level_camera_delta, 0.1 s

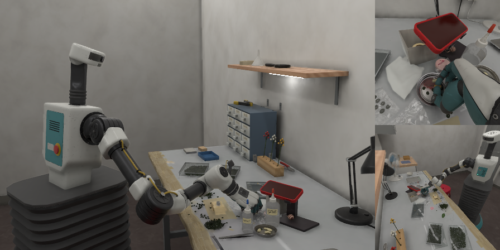R 239 644 1385, 19 89 41, 91 0 -42, 0, tips 17 36 107, 19 52 108, 6 44 67, -10 42 59, -22 40 54. Camera 656, -1 20 98, 100 3 0

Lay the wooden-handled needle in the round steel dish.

R500504500t501504498i501496498m500500500r500500500l500500500
